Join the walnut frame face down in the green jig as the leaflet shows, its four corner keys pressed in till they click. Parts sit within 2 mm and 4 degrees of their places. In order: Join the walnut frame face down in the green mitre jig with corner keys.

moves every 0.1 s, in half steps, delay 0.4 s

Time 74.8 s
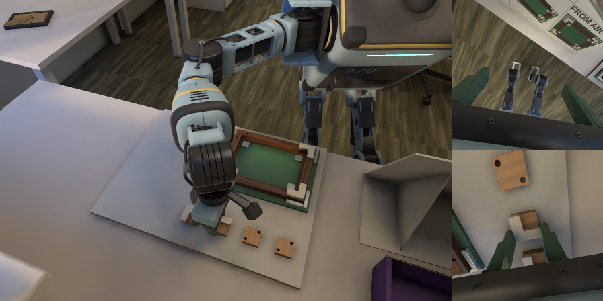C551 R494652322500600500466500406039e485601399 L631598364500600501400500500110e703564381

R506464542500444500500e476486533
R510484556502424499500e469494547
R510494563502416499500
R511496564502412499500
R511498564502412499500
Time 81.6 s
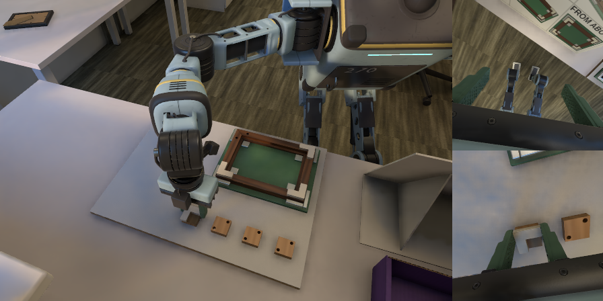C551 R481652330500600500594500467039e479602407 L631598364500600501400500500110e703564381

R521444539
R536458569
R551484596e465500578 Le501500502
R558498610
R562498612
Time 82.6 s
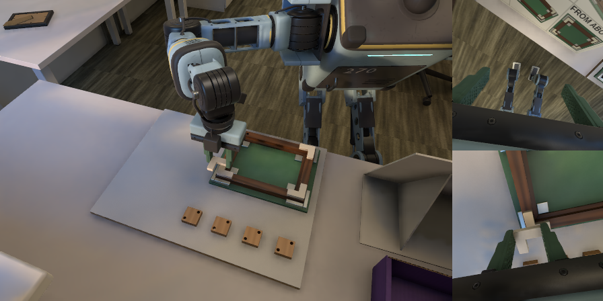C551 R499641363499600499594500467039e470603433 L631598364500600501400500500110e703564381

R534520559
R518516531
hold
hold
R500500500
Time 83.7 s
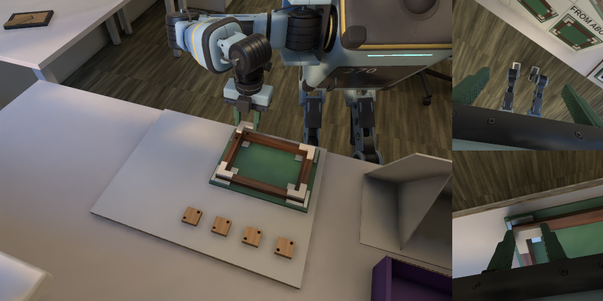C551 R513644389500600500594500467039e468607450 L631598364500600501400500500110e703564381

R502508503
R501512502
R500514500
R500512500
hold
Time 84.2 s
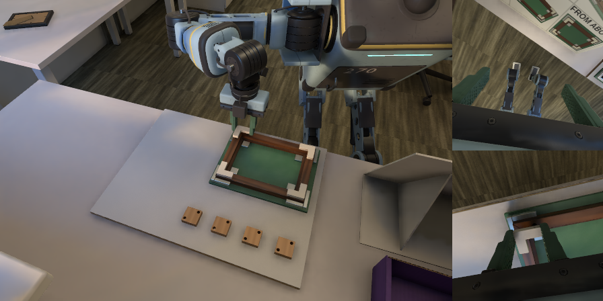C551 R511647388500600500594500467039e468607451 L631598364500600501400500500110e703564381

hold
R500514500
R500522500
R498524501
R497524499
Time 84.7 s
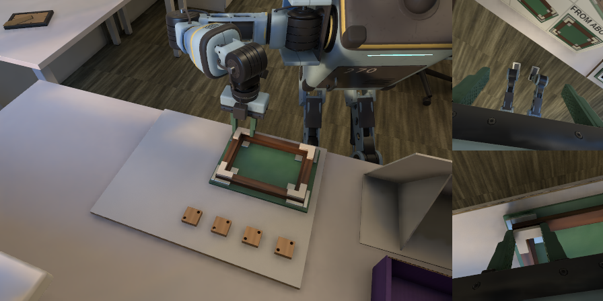C551 R511648388500600500594500467039e468607451 L631598364500600501400500500110e703564381

hold
R499522498
R499514498
R499506498
R500504500
hold
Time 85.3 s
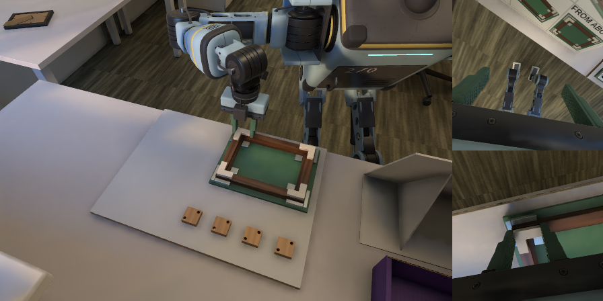C551 R511649388500600500594500467039e468607451 L631598364500600501400500500110e703564381

hold
R499504498500502500517
hold
hold
R500504500
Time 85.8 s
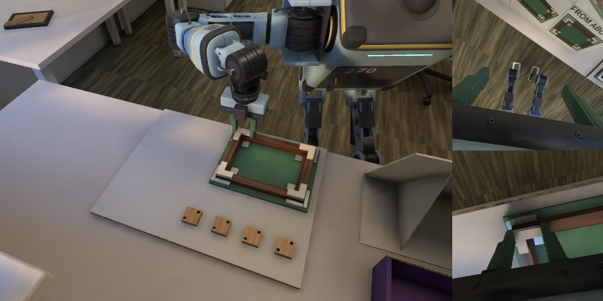C551 R511649388500600500594500467039e468607451 L631598364500600501400500500110e703564381

R500488500
R501460497
R500434478
R499420448
R499416422
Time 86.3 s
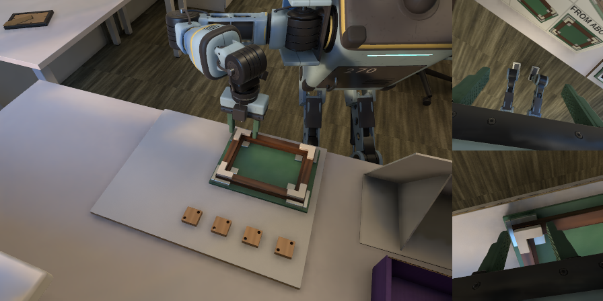C551 R511648388501600500594500466056e468607451 L631598364500600501400500500110e703564381

R497420408e515458404 Le500500500
R499432415
R499446433
R498470458
R500486481
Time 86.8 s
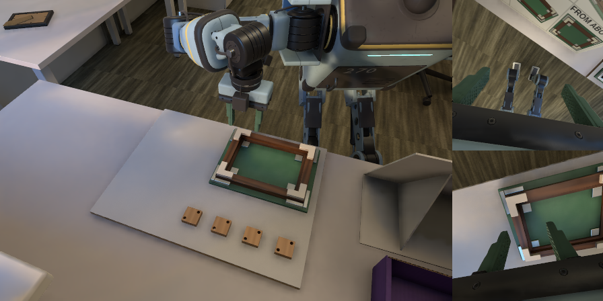C551 R510627372501600501594500466056e470600432 L631598364500600501400500500110e703564381

hold
hold
hold
hold
hold
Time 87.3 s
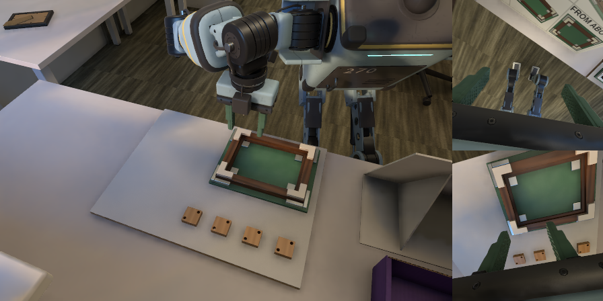C551 R510619362500600501594500466056e473595422 L631598364500600501400500500110e703564381

hold
hold
hold
hold
hold
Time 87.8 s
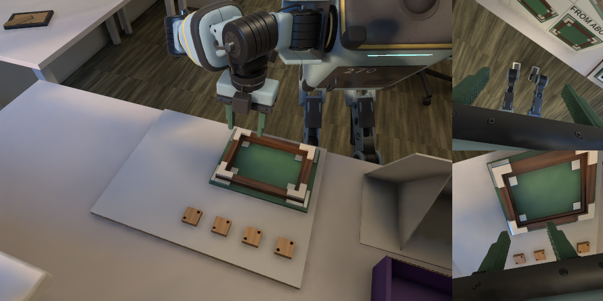C551 R510619362500600500594500466056e473596423 L631598364500600501400500500110e703564381

hold
hold
hold
hold
hold
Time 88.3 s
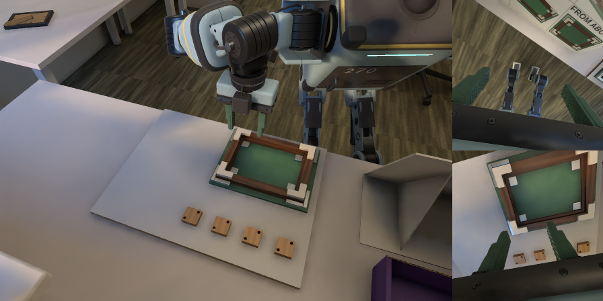C551 R510619362500600500594500466056e473596423 L631598364500600501400500500110e703564381

done
